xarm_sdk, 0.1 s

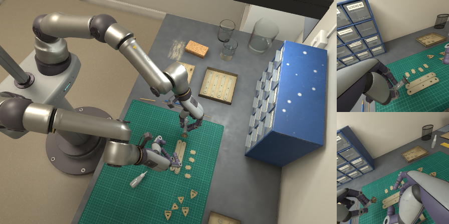R 726 15 135, -1 77 -64, 87 -31 -39, 20, tips 17 22 116, 26 81 114, 5 36 98, -11 31 88. L 738 140 90, -10 -36 -93, -96 -21 19, 12, tips 16 -38 137, 24 -67 138, 5 -66 138, -11 -28 71. Camera 843 -230 1010, -20 39 -90, 88 47 1
right.set_servo_cartesian([726.4, 14.8, 134.9, -148.5, -41.4, 48.2])
right.set_gripper_position(161)
right.move_thumb(17.3, 22.3, 116.0)
right.move_index(25.9, 81.2, 114.5)
right.move_middle(5.5, 36.4, 98.3)
right.move_ring(-10.9, 31.0, 87.8)
left.set_servo_cartesian([738.3, 140.1, 90.0, 168.7, -18.7, -74.1])
left.set_gripper_position(95)
left.move_thumb(16.3, -38.1, 136.9)
left.move_index(23.9, -67.2, 137.6)
left.move_middle(5.5, -65.5, 138.2)
left.move_ring(-11.0, -27.9, 70.6)

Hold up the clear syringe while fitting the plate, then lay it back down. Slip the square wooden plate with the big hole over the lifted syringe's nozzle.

right.set_servo_cartesian([717.8, -1.6, 140.2, -156.3, -35.9, 55.2])
right.set_gripper_position(160)
right.move_thumb(17.3, 22.1, 116.1)
right.move_index(26.1, 81.3, 114.4)
right.move_middle(5.5, 36.6, 97.8)
right.move_ring(-10.9, 30.6, 87.6)
left.set_servo_cartesian([746.2, 159.3, 84.3, 170.9, -10.6, -71.4])
left.set_gripper_position(0)
left.move_thumb(16.7, -47.0, 134.2)
left.move_index(23.8, -64.0, 136.6)
left.move_middle(5.5, -60.5, 136.2)
left.move_ring(-10.9, -27.9, 71.3)
